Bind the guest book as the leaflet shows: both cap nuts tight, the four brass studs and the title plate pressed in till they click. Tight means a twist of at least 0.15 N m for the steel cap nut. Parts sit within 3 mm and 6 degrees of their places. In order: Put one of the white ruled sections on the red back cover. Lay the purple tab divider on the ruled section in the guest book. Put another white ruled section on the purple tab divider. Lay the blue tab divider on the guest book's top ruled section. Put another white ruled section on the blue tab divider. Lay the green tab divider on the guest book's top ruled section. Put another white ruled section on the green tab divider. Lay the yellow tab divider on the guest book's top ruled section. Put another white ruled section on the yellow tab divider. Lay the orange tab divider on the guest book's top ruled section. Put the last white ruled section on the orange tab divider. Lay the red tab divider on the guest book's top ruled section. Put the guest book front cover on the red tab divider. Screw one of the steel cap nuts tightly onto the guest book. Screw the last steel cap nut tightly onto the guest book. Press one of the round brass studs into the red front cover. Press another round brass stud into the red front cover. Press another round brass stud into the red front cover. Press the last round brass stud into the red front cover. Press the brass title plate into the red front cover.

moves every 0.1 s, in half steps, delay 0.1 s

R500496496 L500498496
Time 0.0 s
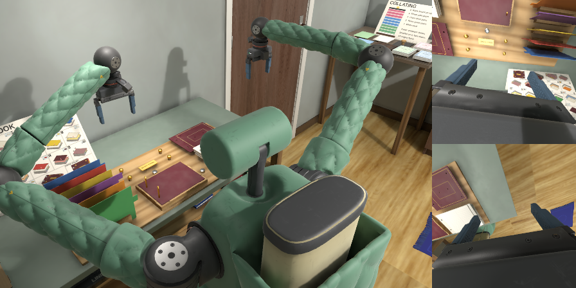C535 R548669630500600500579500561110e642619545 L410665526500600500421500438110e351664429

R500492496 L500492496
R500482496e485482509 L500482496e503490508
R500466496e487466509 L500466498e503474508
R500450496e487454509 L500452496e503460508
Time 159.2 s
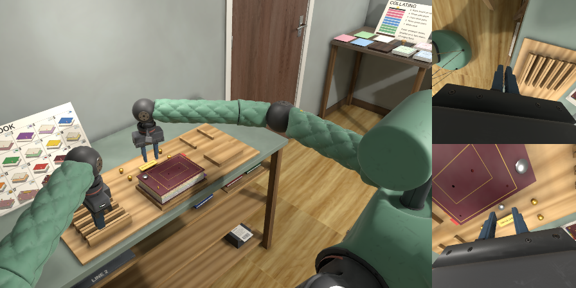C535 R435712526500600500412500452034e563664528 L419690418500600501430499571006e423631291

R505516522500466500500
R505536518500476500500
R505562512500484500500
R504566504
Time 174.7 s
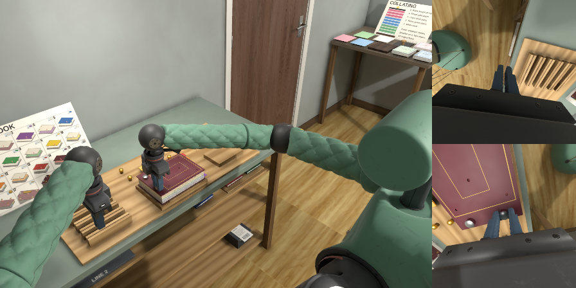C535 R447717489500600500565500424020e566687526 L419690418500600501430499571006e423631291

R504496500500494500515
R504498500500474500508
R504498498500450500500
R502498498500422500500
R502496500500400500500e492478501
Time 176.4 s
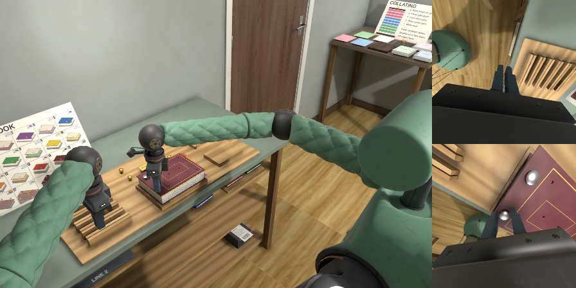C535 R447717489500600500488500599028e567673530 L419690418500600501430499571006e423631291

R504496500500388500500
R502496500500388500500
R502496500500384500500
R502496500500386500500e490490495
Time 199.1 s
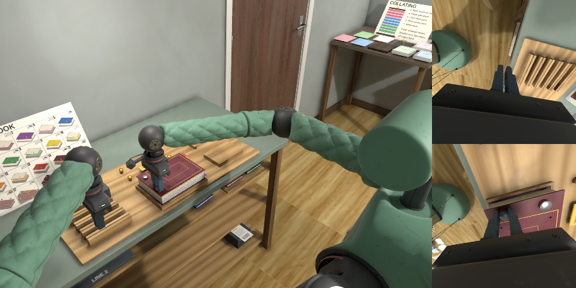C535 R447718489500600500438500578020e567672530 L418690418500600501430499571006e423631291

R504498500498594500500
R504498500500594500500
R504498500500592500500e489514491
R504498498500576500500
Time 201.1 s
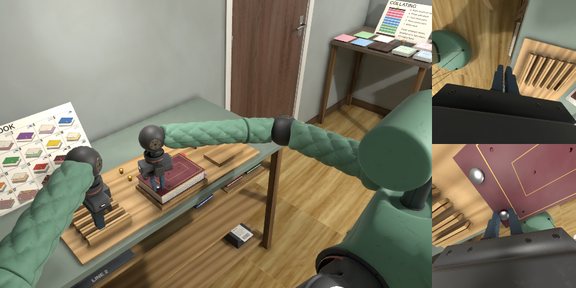C535 R447718489500600500589500546020e566680528 L419690418500600501430499571006e423631291

R504498500500548500500
R504498500500576500500
R504498500500592500500
R504498500500572500500
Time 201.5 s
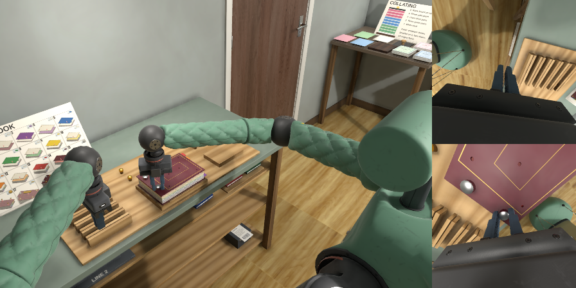C535 R447718489500600500600500510021e566680528 L418690418500600501430499571006e423631291

R504496500500474500500
hold
hold
hold
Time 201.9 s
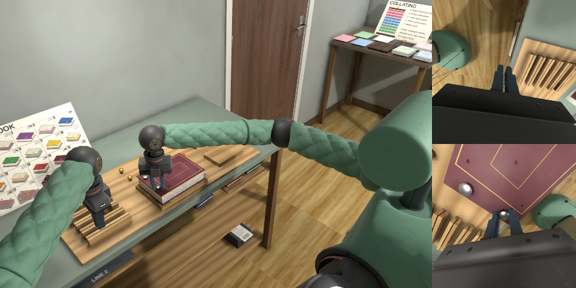C535 R447718489500600500599500512020e566682528 L419690418500600501430499571006e423631291

hold
R504496500500514500500e492500495
R504496500500536500500
R504496500500560500500
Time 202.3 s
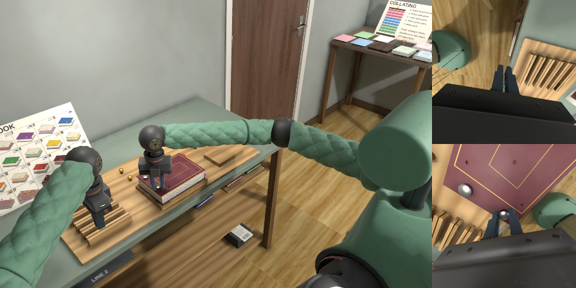C535 R447718489500600500600500506020e566681528 L419690418500600501430499571006e423631291

R504496500500578500500
R504496500500586500500e489518489
R504496500500586500500
R504496500500574500500
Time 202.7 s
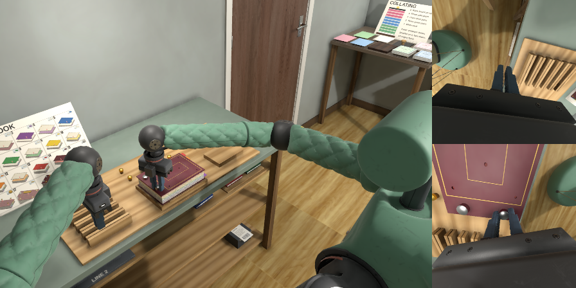C535 R447718489500600500589500453020e566684527 L418690418500600501430499571006e423631291

R504498500500554500500
R504498500500530500500
hold
hold
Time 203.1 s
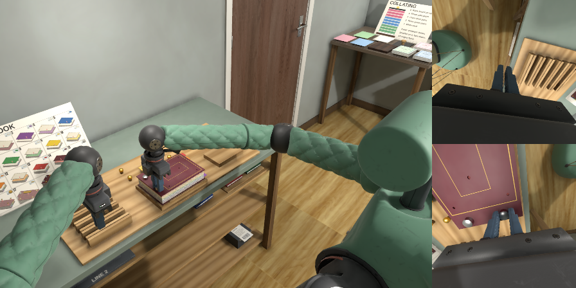C535 R447718489499600500569500428020e566687526 L419689418500600501430499571006e423631291

hold
R504498500500500500514
hold
hold
R502496500
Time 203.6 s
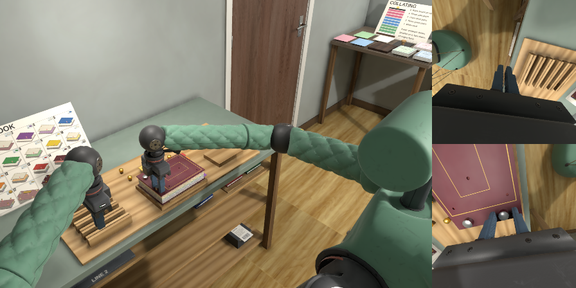C535 R447718489499600500569500427034e566687526 L419690418500600501430499571006e423631291

R502490500
R502482500
R504470500
R504464500e486480497
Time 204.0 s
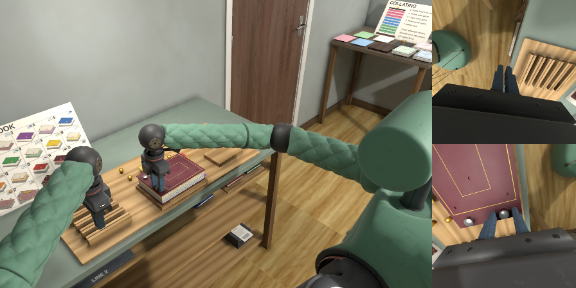C535 R447716489500600500569500427034e566686526 L419690418500600501430499571006e423631291

R502468500
R502480500
R504490500500490500500
R504494500500472500500
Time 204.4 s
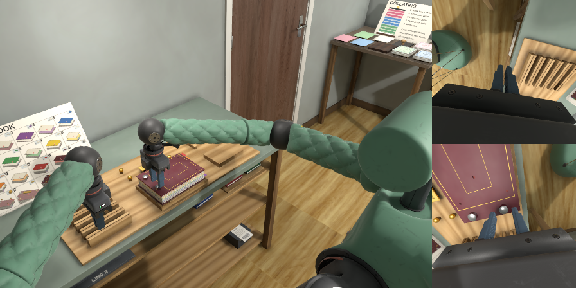C535 R447711489500600500569500428034e565683527 L419690418500600501430499571006e423631291

R502496500500448500500
R502498500500426500500
R502496500500412500500e492482499
R504498500500406500500
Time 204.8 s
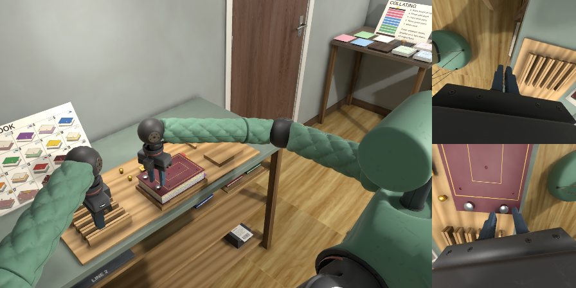C535 R447711489500600500593500462034e565682527 L419690418500600501430499571006e423631291

R504496500500406500500
R504496500500406500500
R502496500500406500500e494486498 L503498508
R502498500500404500500 L500502524
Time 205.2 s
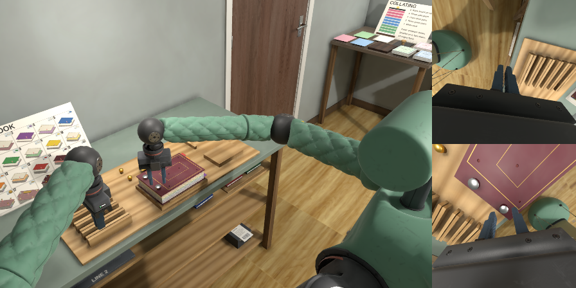C535 R447711489500600500596500528034e565678528 L419690418500600501430499571006e423631291

R502496500500416500500 L497508550500500500524
R502498500500434500500 L493514579
R502498506500454502500e494492496 L490518601e479488614
R501498516500472500500 L489522613e480492628
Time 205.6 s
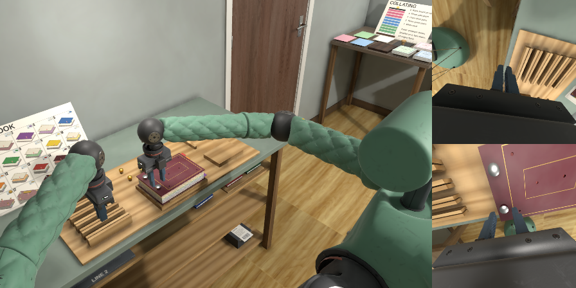C535 R447711489500600500567500574034e566675529 L417692430500600500430500571016e420630301

R498494532500478500496 L489522613e486496623
R495496548500472500500 L489522613e490502625
R494496563500466502500 L489520611
R493496571500462500500 L487520615
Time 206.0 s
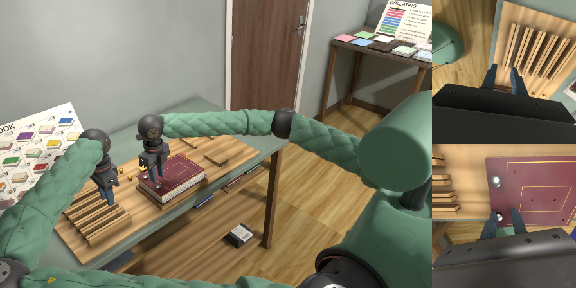C535 R446711497500600500552500586030e567673530 L414698453500600500430500571030e418628324

R493496575500460500500 L488522617e505516632
R493498575500460500500 L488522617e511516632
R493496575500458502500 L490522617e517520633
R493496575500458502500 L489522615
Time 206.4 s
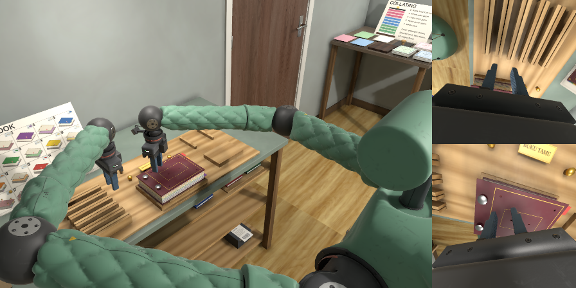C535 R443711512500600499525500597030e568671531 L411703478500600500430500571030e418629348

R493498573502460500500 L489522611
R493498571502460500500 L489522611
R491496573502460500500 L495530611e541538634
R493496575500460502500 L505542602
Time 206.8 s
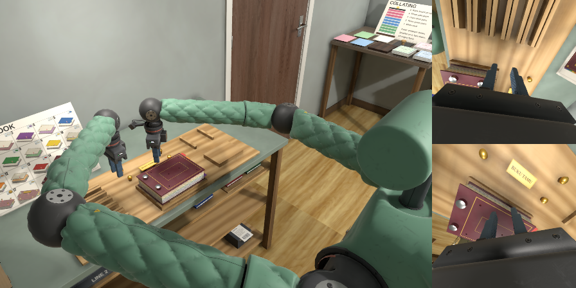C535 R441712528500600500496500600030e568668531 L408709501501600500430500571030e423634372

R493498573500460502500 L516552587
R493504573500460502500e469494482 L525560571
R491512573502458500500e464496476 L521554551
R493520573502458500500e460500475 L514538527
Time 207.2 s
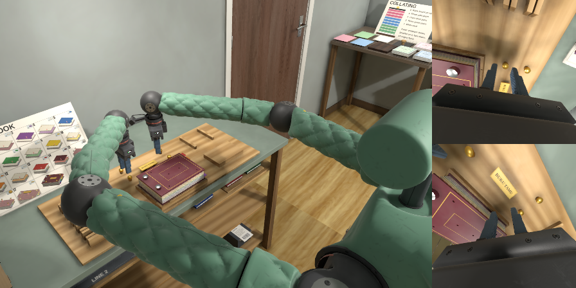C535 R439713543500600499468501595030e566666531 L411720518500600500430500571030e430641392

R493528573502458500500 L507520512
R493530573502460502500 L502506502
R492530567502464502500
R494532561500466500500
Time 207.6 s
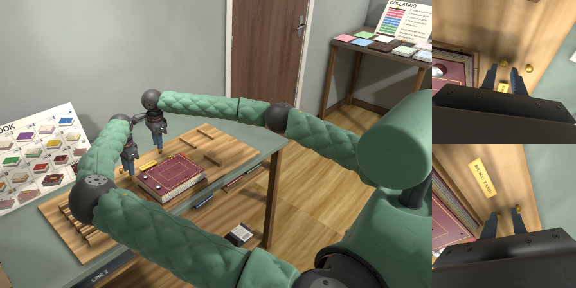C535 R437719559500600500442500581030e562665528 L412725521500600500430500571030e432645396

R495528544500474500500
R498524526502484500500
R501514510502492502500
hold
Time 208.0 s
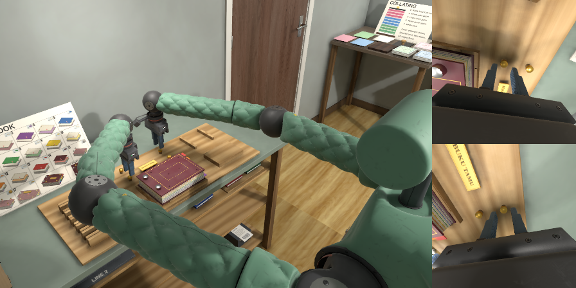C535 R436725567500600500429501571030e556667524 L412725521500600501430499571030e432645396

hold
hold
hold
hold
hold
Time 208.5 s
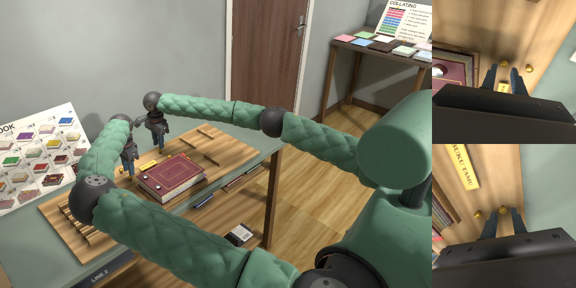C535 R436725567500600500429500570030e557668524 L412725521500600501430499571030e432645396

L502496498
hold
hold
L502496498
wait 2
L502518498
L502536498
L502534498
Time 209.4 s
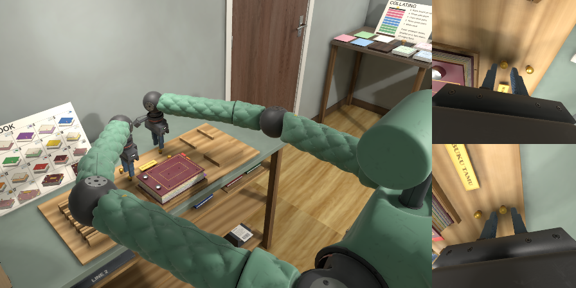C535 R436725567500600500429500570030e557668524 L412727520500600500430500571030e432645396

L500512500
R504496498 L502500498
hold
L502496498500500500470
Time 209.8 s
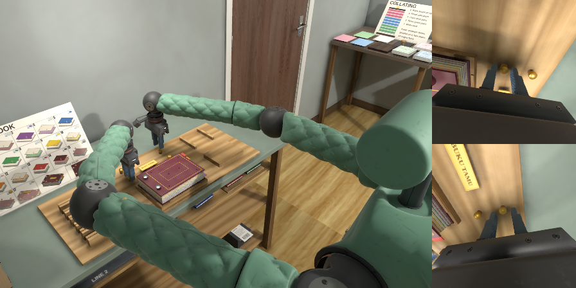C535 R436725567500600500429500570030e557668524 L412731520500600501430500571030e432648396

hold
hold
hold
L502494500
L502486500e514508525
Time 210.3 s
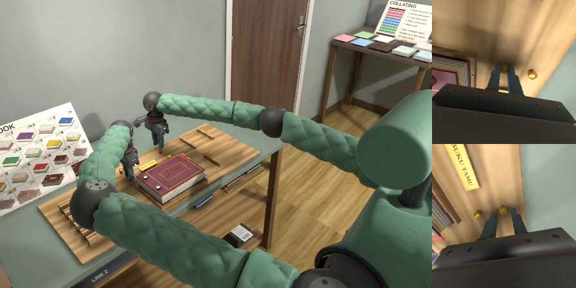C535 R436725567500600500429500570030e557668524 L412731520500600500430500571016e432648396

L506468498e511498519
L510442493e507488514
L519426487e504476504
L533416478
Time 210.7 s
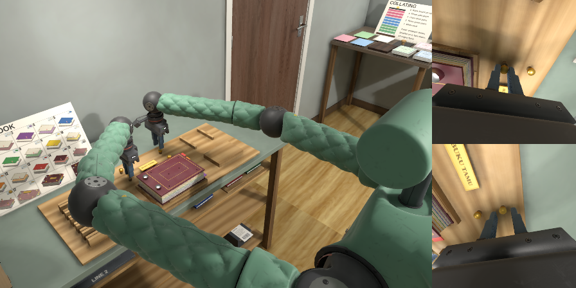C535 R436725567500600500429500570030e557667524 L413726520500600501430500571016e431645395

L554430464
L573454455
L589476444e488484471
L600490437e488486469
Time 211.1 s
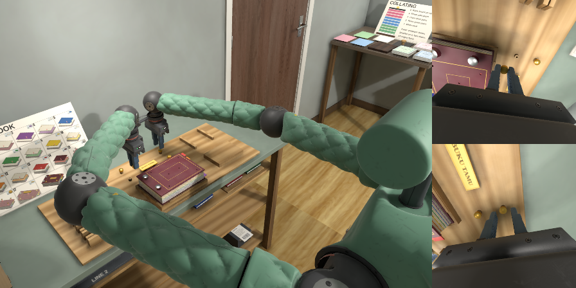C535 R436725567500600500429500570030e557667524 L422712514499600501430499571016e428636387

L604494435e488492469
L606498433e488500471
L598500440e493502482
L585506446e495504490
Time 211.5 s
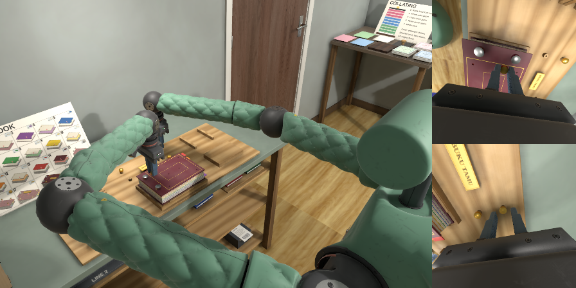C535 R436725567500600500429500570030e557667524 L443711501499600501430499571016e425631377

L564514462
L538520475
L517516489
L506508498
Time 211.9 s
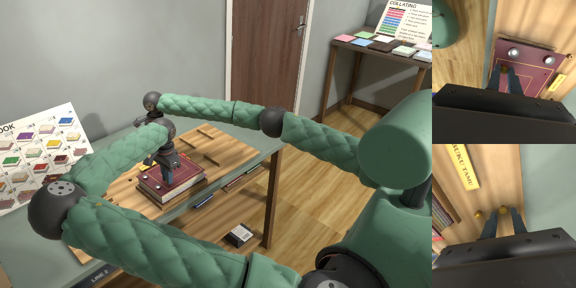C535 R436725567500600500429500570030e556667524 L455714493500600501430499571016e424630373

hold
L504498500
hold
hold
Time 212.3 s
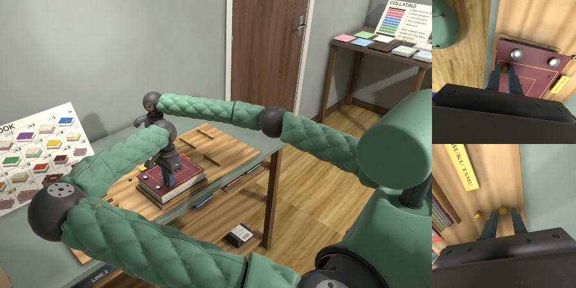C535 R436725567500600500429500570030e556667524 L456715493500600501430500571016e424631373

hold
R506518498500502500500 L502498500
R510534497 L502500500498500500500
R510534497 L502504500
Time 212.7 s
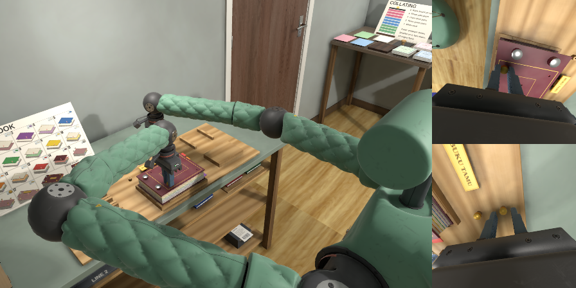C535 R436728567500600500430500571030e556668524 L456715493500600501430500571016e424631373

R506514500 L504506502
L504506500
R504496498500500500470 L502506498
L502506498
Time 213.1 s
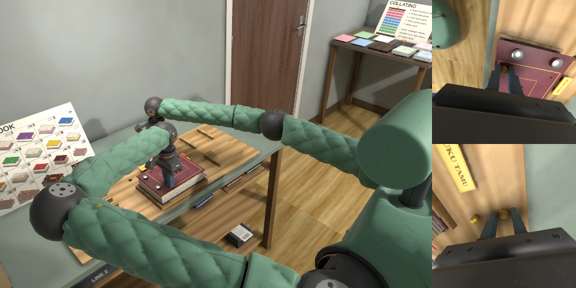C535 R436731567500600500430500571030e557671524 L456717493500600500430500571016e424632374

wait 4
L504498500
hold
hold
L502498500500500500515
